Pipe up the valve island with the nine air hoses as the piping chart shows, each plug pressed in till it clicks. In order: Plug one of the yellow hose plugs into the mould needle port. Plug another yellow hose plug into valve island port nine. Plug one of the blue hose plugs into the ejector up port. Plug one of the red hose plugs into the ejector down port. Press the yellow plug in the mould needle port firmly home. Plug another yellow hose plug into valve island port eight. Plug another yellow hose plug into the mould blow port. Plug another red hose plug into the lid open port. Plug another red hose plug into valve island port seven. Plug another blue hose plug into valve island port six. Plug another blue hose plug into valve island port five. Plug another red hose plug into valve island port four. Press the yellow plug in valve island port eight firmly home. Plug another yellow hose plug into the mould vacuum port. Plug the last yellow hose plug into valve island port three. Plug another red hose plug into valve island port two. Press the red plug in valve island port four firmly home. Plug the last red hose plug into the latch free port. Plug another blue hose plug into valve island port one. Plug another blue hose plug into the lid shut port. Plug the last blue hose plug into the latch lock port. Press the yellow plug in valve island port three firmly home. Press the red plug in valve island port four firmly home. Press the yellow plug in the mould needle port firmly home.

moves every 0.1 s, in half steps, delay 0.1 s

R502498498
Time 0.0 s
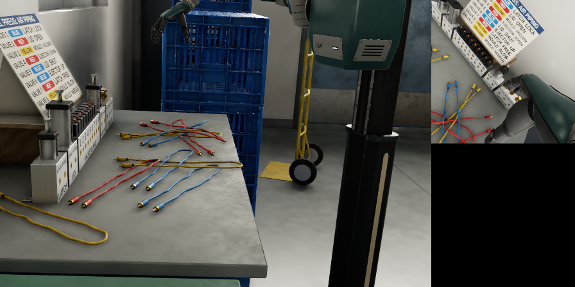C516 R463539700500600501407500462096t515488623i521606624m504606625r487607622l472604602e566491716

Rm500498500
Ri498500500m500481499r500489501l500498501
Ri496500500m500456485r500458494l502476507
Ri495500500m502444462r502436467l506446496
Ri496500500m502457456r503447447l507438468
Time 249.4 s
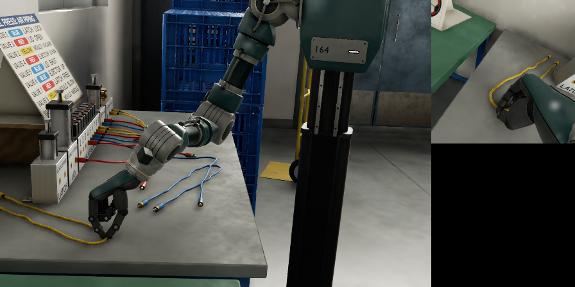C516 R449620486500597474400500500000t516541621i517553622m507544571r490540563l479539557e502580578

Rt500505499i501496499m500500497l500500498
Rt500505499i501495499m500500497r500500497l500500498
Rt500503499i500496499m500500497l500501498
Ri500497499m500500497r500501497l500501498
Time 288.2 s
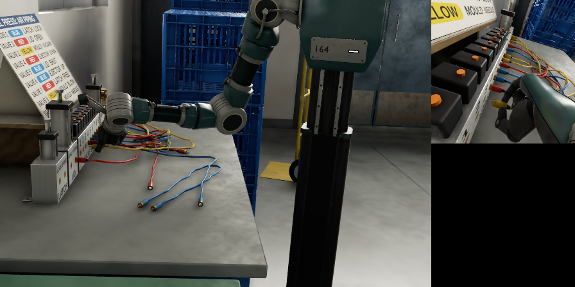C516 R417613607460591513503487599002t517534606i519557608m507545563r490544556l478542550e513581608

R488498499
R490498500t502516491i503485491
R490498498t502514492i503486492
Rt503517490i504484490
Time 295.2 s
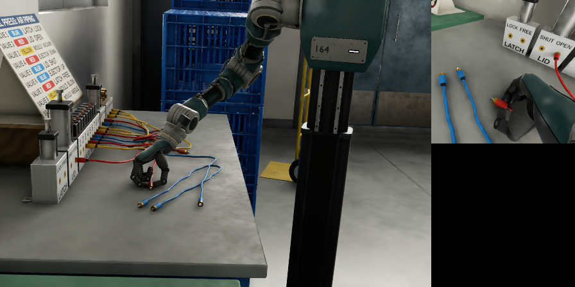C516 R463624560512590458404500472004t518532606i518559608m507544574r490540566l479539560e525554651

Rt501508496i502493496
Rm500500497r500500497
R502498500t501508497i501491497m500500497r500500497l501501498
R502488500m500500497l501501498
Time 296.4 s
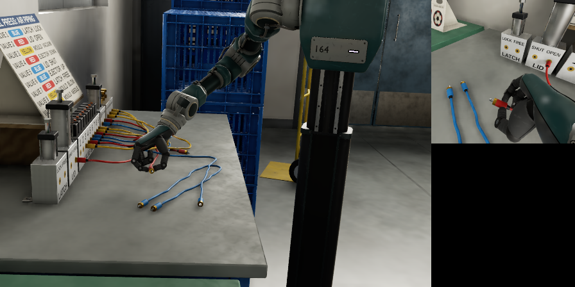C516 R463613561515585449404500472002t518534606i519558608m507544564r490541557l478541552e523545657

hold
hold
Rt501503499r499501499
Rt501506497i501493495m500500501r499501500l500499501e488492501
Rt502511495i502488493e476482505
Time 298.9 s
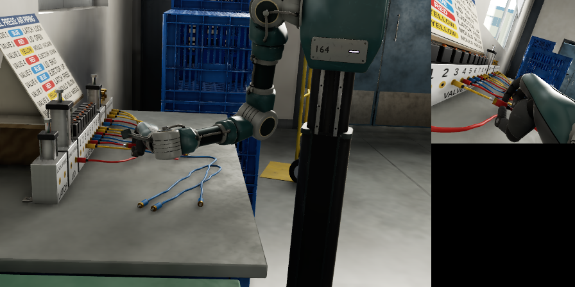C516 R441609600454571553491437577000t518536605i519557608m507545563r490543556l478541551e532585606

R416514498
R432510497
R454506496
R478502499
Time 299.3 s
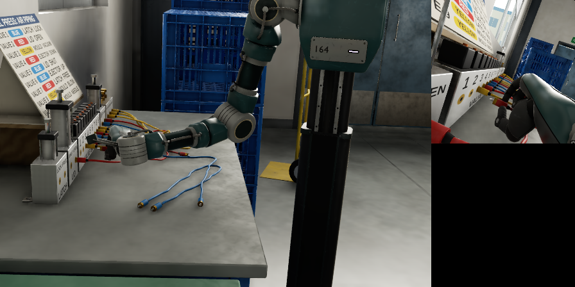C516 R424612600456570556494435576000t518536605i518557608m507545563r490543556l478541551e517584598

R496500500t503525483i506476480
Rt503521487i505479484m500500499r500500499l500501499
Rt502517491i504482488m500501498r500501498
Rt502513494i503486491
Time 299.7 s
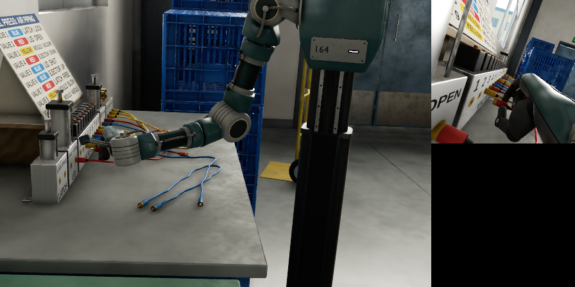C516 R420612600456571556493436576000t518536605i518557608m507545563r490543556l478542550e514584597

Rt502511495
R502498502t502512494i503487491m500500501r500500501
hold
R504498502
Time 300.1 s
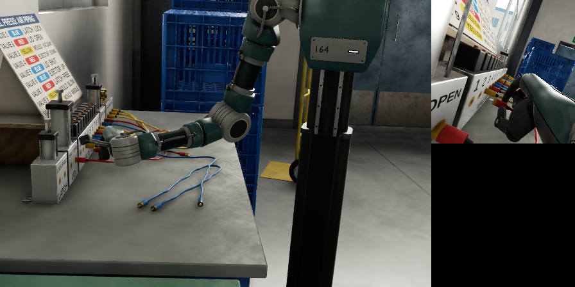C516 R420612600456571556493436576002t518535606i519557608m507546561r490544554l478542550e514584597

hold
hold
hold
R492500500500502496500
R482500501500504492500
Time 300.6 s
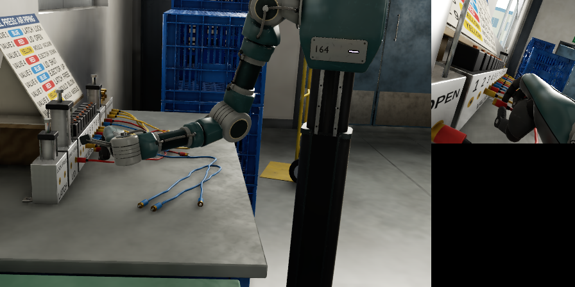C516 R421612600456571556493436576002t518535606i518557608m507546562r490544555l478542550e514584597

R476498499500506494500
R478498499500504496500
R484498499
R486498499
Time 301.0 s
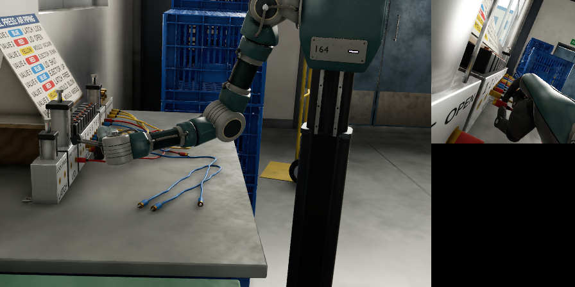C516 R417612600460572557493436576002t518535606i518557608m507546562r490544555l478542550e510583594

R490500500
R490498498t501514494i503486491m500499501r500499500l500499501
Rt502517492i504483489
R494498498t503519489i505481486
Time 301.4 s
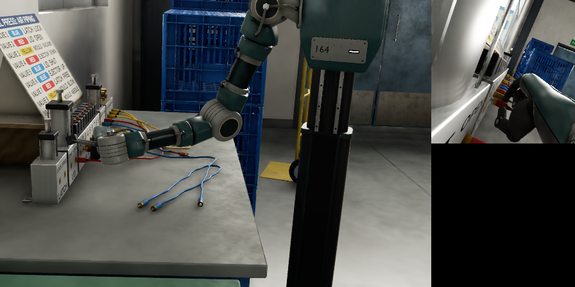C516 R414612600461572557493436576002t518535606i518557608m507546562r490544555l478542550e507582593

Rt504522487i505479484
Rt505524485i506477481
Rt505526483i507475479
R494498498
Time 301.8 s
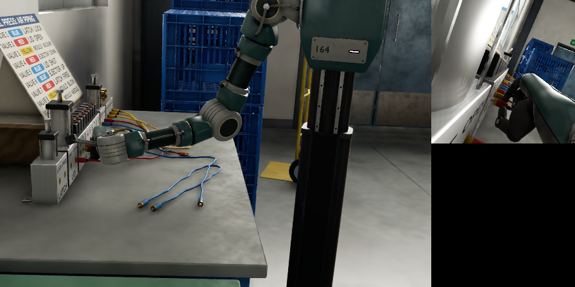C516 R414612600461572557493436576001t517535605i518557608m507545563r490543556l478541550e507582593

R488498495
R482496493
R478496491
R478496491
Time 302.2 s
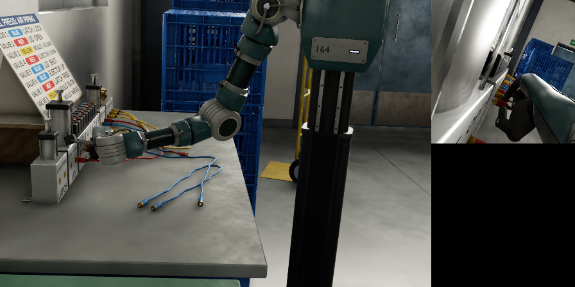C516 R414612600461572557493436576000t517536605i518558608m507545563r490543556l478541550e506582592

R476498491t505525482i506474480
R482498491
hold
R488498495
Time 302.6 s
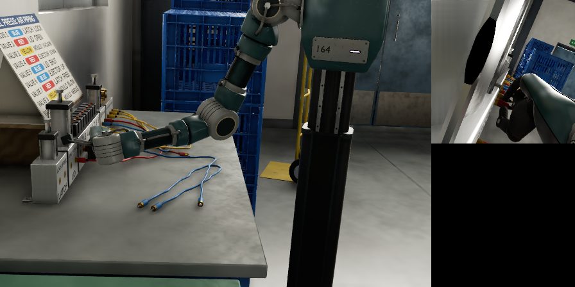C516 R412612600462572558494436576000t516537605i518558608m507545563r490543556l478541550e505581591

R498496498
R502498500
R502498500
hold
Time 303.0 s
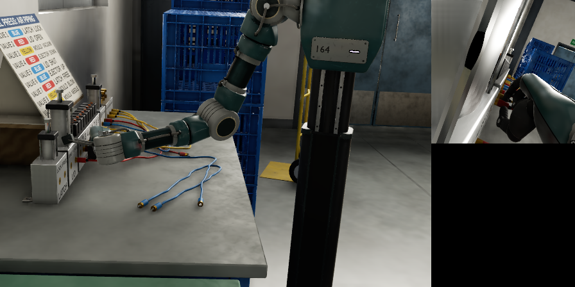C516 R412612600461572557493436576000t516537605i518558608m507545563r490543556l478541550e505581592

hold
Rt502514492i503485491
Rt499500500i500499500
Rt500499500i500501500
Rt500499500i500501500
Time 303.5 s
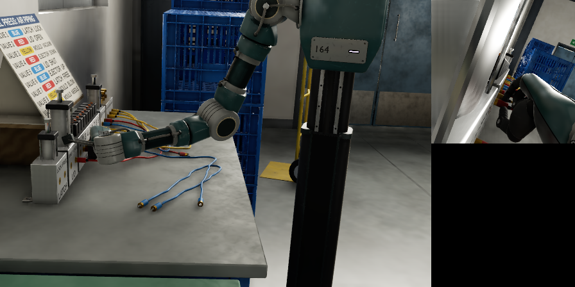C516 R412612600461572557493436576001t516536605i518559608m507545563r490543556l478541550e506581592

Rt501498500i500501500
Rt501497500i500502499
Rt501492501i499507499m500499504r500499504l501499503
Ri499507499m500498507
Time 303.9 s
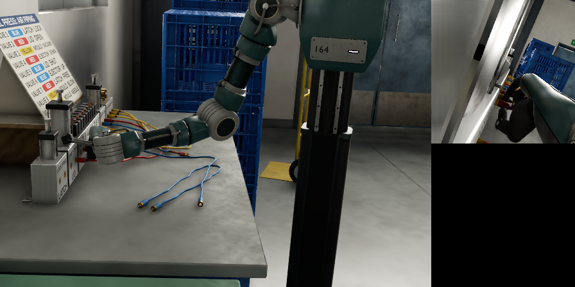C516 R412612599461572557493436576005t516534605i518561609m507545563r490543556l478541550e506581592

Rt500496501i499504500m500498508r500498507l501498506
Rt501499500m499500506l500499503
R510490494i500499500m499501504r500500504
R525476483m500501503r500500502l500500502
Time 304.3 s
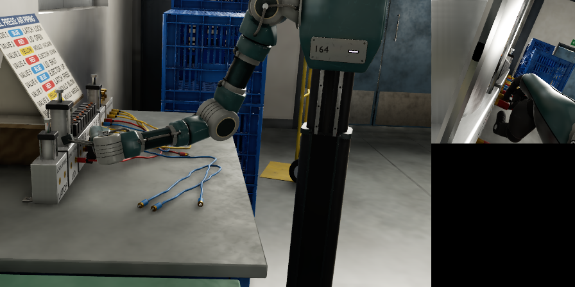C516 R412612599461572557493436576013t517527606i517567608m506543572r490541563l478539556e506581592

R541462470m500500502r500500502
R554448461e549518470
R560442457r500500502l501500502e558520457
R560444459r500499501e550514464
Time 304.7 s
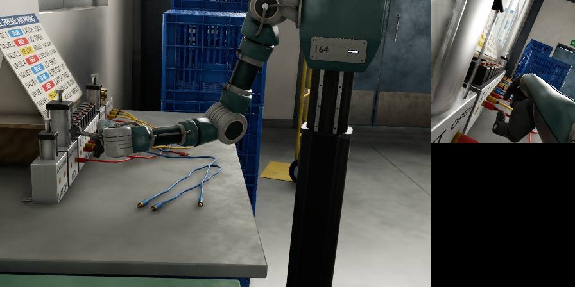C516 R419606594461572557493436576013t517527606i517567608m506543574r490541565l478539558e511584591

R552452464
R539460472l500500501
R527472481
hold
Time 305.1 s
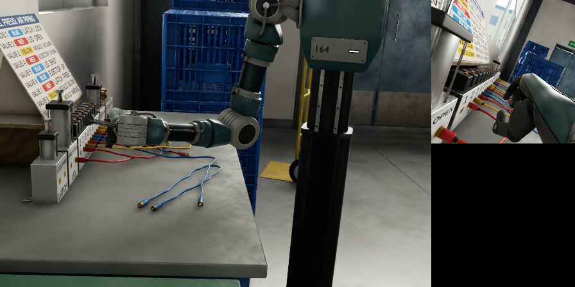C516 R429595586461572557493436576013t518527606i517567608m506543574r490540566l479539559e519586586

R506496498
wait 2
Rt500500501i500501502
Rt500494509i498508511
Rt500480517i497523517
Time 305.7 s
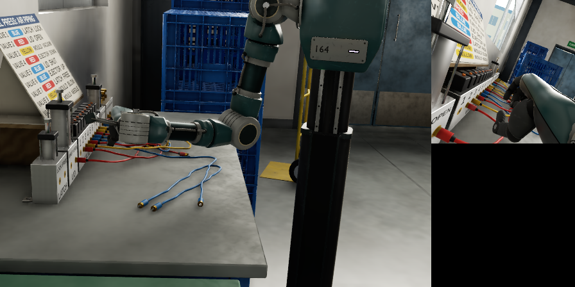C516 R430594585461572557493436576013t518527606i517567608m506543574r490540566l479539560e520586585

Rt499468516i498531513
Rt500467508i500526505
Rt498478501i501517499
hold
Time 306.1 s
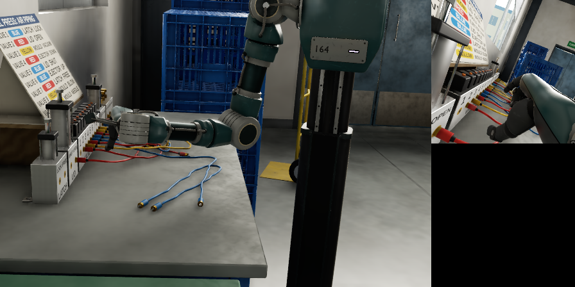C516 R430594585461572557493436576058t517498624i514598625m506543574r490540566l479539560e520586585

Rt498497499
hold
hold
hold
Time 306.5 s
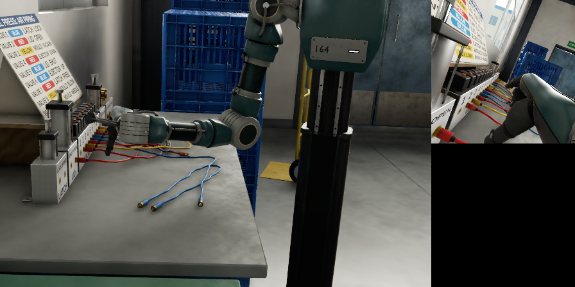C516 R430594585461572557493436576072t515488623i515606624m506543574r490540566l479539560e520586585

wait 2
R495500530484498501500t500509502i500491502
R487500563464498502500t500514502i500486502
R479500599444498505500t500516501i500484501
R475500615436500509500t500512500i500488500
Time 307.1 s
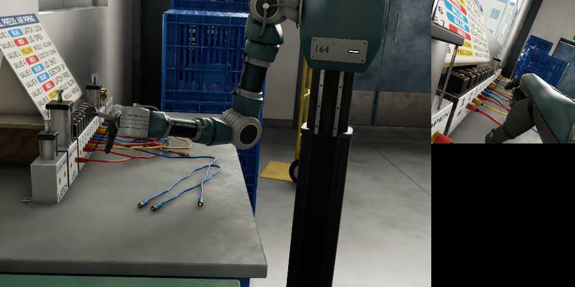C516 R429595590460578549493444583061t515495624i515598625m506543574r490540566l479539560e521586588

R473502615435502511500t500510500i500489500e510498545
R473508601441502511500t500512500i500488500e500496538
R475522569460502508500t500513500i500488500
R480536535480500505500t500511500i500488500
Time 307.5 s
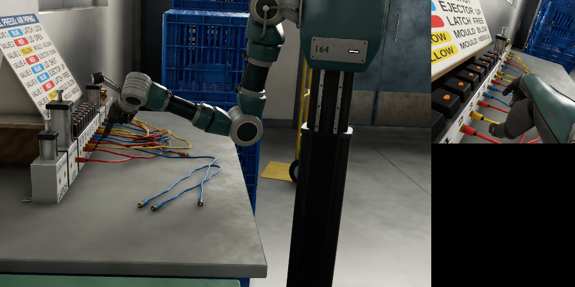C516 R424596609455588517495479598041t515508625i515584625m506543574r490540566l479539560e524586596

R490530510494500502500t500509500i500488500
R498514500t500509500i500489500
Rt500510500i500494500
R502500498500500500500t500500499
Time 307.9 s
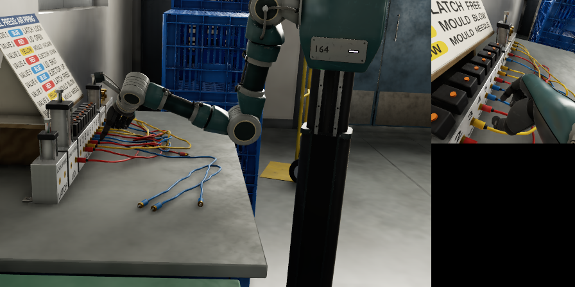C516 R420601615453588504496493600018t515522625i515568626m506543574r490540566l479539560e524586597

Rt501513497i502485496m500500499r500501499l500500499
Rt500502500i500498500m500500501r500501500l501500500
R498502502t501510498i501491497m500500499l500500499
R492510502t502520493i503483493m500500497r500500498l500500498
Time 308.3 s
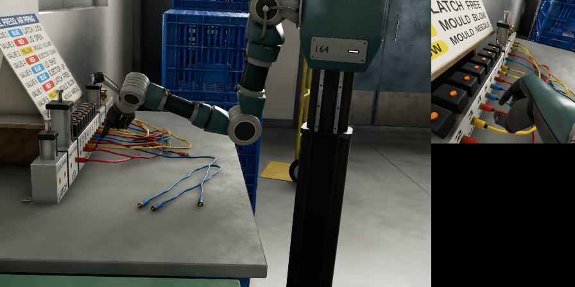C516 R420601615453588504496493600003t516532623i516557624m506543574r490540565l479539559e524586597

R488518503t499498501i499505501m500501500r500500501l500500501
R486526503i498510503m500500501l500500501
R490526504
R494524502
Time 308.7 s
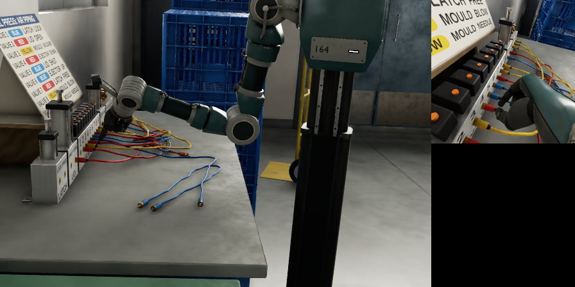C516 R418605616453588504496493600002t515535623i516559624m506544573r490541566l479539559e523585597

R500516500t500499500
hold
R502502498
hold
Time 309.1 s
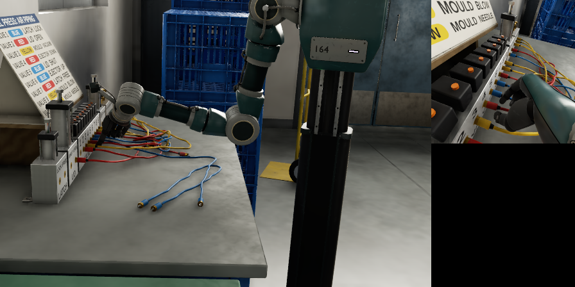C516 R417608616453588504496493600008t515530624i515563625m506544574r490541566l478539560e523586596

hold
R502498500t500503500i500498500
Rt500505500i500496500
hold
Rt500505500i500496500
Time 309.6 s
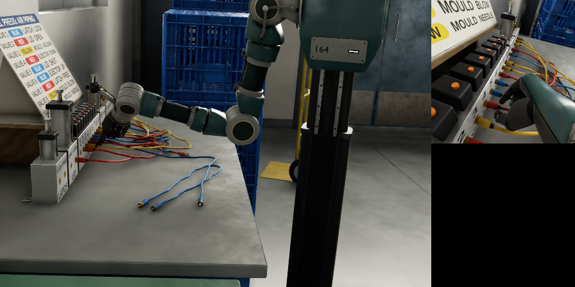C516 R417608616453588504496493600005t515533624i515561625m506543574r490541566l478539560e523586596

Rt500504500i501496500
Rt500504500i501496500
Rt500499500i500495500
Rt500502499i500499499
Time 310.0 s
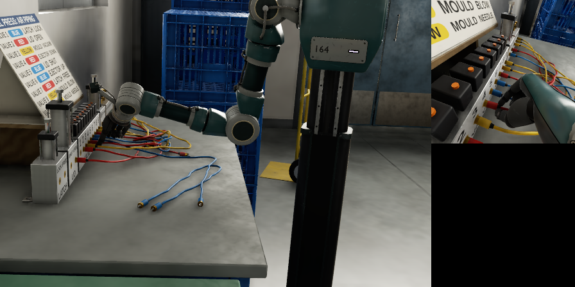C516 R417608616453588504496493600000t515536625i516557626m506543574r490541566l478539560e523586596

Rt502522491i503480491m500500499r500500498l501500499
Rt506540479i508464478m500500497r500500497l501500497
Rt508550467i508455465
R494498494t506548467i502456466m500500497r500500497
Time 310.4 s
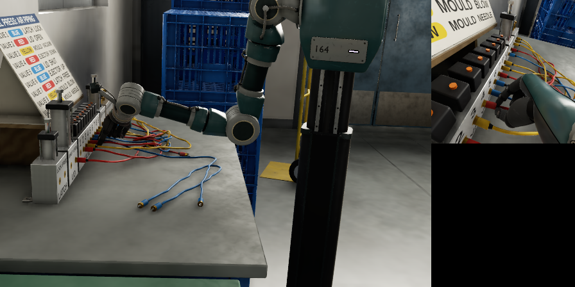C516 R417609616453588504496493600000t517538624i523554625m506543573r490541565l479539559e523586596

R494498492i508455465m500500497r500500497l500500498
R492498492t508542471i509457468m500500497l501500498
R486496493t507538476i508461474m500500497r500500497l500501498
R482496493t507534480i508465478m500500497r500500497l500501498
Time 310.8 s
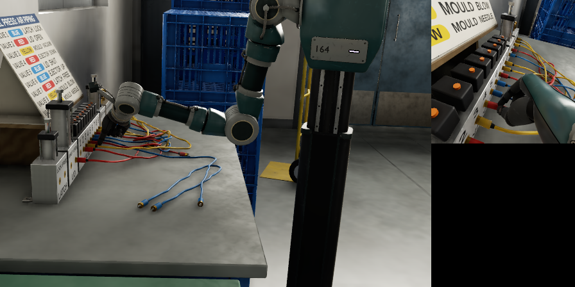C516 R416608616453588505496493600000t514543623i517554625m506544569r490540561l479539556e522585596

R480496493t507530484i507469482m500500497l500501498
Rt506525488i505474487m500501498r499501498
Rt506521491i504479490
R492502494t505516494i503484493m500500501r500501501l500500501
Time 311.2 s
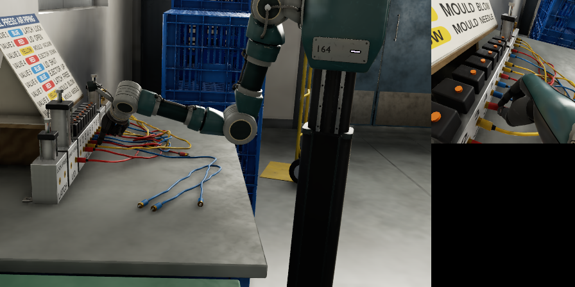C516 R416607616454589505497493600000t512542623i516553625m506544566r490541559l479540553e520585595

R500504494t505511496i502489496m500499502e510500508
R502506494t504505498i501495498m500499503r500500503l500499502
hold
Rm500500503r500499502l501499502
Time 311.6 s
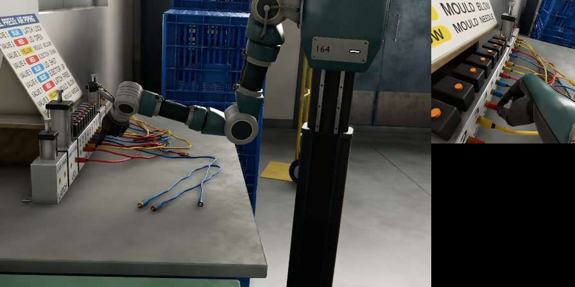C516 R416608615453588505496493600000t513542623i517553625m506544567r490541560l478540554e521585596

Rt502504499r500500502
Rm500500502
Rt502503500i501496499r500500501l500500501
Rt502497500i500501500m500500502r500500502l500500502
Rt501491501i499507501m500500502
Rt501488501i499510501m500500502r500500502l500500502
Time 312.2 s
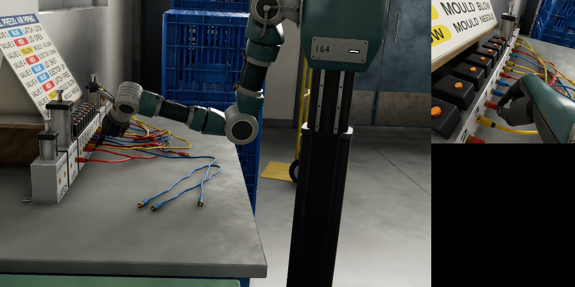C516 R416608615453588504496493600000t514542623i516554625m506543571r490541563l479539557e522585596

Rt501489501i499510501m500500502r500500502l500500502
Ri499507500m500500502
Rt500498500i499502500r500499501
hold
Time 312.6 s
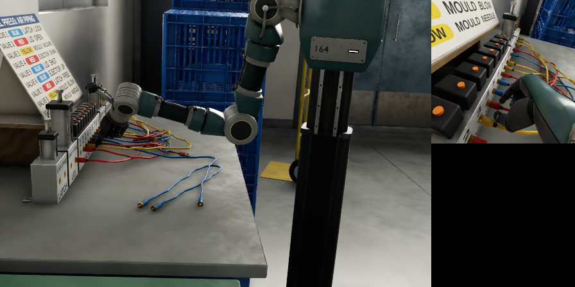C516 R415608615453588504496493600009t515530624i515564626m506544574r490541566l479539559e521585596

R508488500i500499500
R516470501t500501500i500499500
R528456503
R542450504i500499500
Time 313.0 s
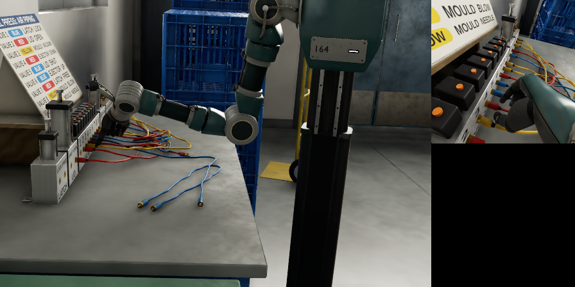C516 R417606615453588504496493600010t515529624i515564626m506544574r490540566l479539560e522585596

R548454502
R546462502
R532476502e516502511
R516490501
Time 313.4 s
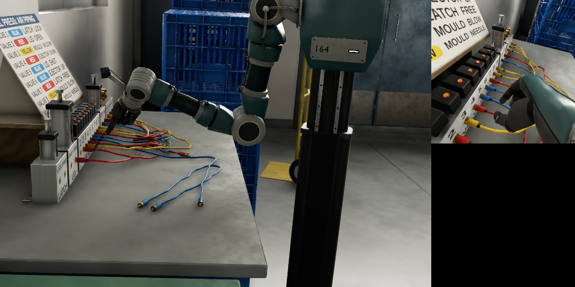C516 R425597615453588504496493600008t515530624i515564626m506544574r490540566l479539560e528586597

hold
hold
hold
R492508500
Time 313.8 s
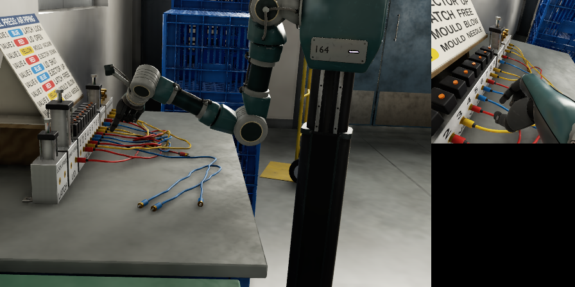C516 R427596616453588504496493600008t515530624i515564626m506544574r490540566l479539560e529586598

R482518499
R470530499
R464536496
R466538496
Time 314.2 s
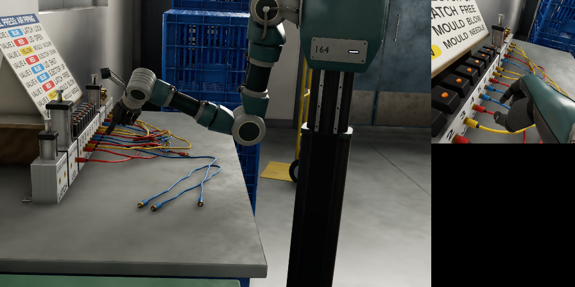C516 R423599616453588504496493600008t515530624i515564626m506544574r490540566l479539560e526586597

R472536497
R482534499
R490528500
R498516500
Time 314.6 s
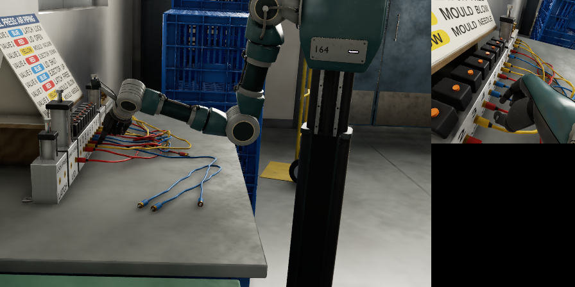C516 R418606615453588504496493600008t515530624i515564626m506544574r490540566l479539560e523586596

hold
hold
Rt500502500i501497500
Rt500504500i501495500
Ri501494500
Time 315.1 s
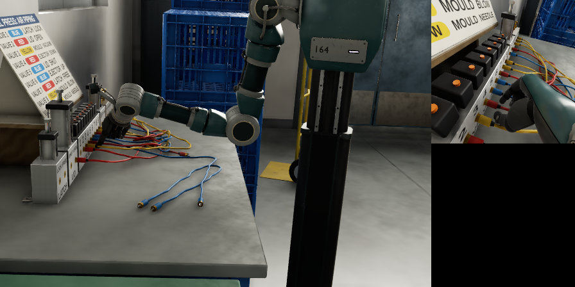C516 R417609615453588504496493600008t515530624i515563626m506544574r490540566l479539560e523586596

Rt500504500i500494500
Rt500504500i500495500
Rt500504500i501494500
Rt500504500i500500499
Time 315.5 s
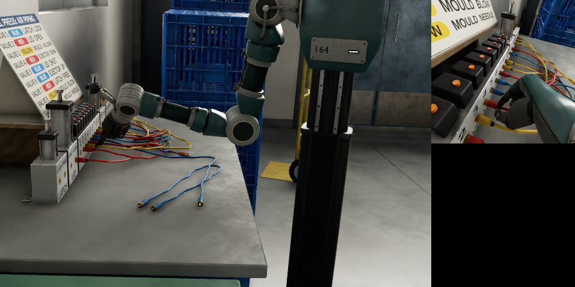C516 R417609615453588504496493600001t515535624i516557626m506544574r490540566l479539560e523586596

Rt500501500i501496499
Rt502521492i504477490m500500498r500501499l500500499
Rt505538480i509460477m500500497r500500497l501500497
Rt508548467i512451462m500500497
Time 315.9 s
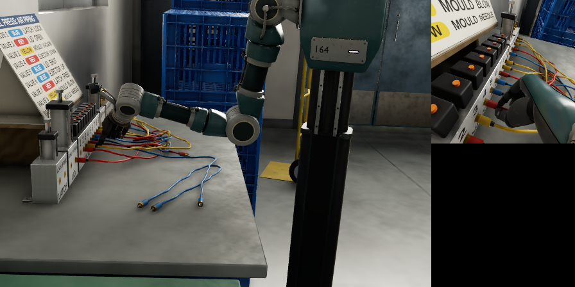C516 R417609615453588504496493600000t516537624i516555626m506544574r490540566l479539560e523586596

R498498498m500500497r500500497
R494496496m500500497r500500497l501500497
R490494494m500500497
R486492493m500500497r500500497
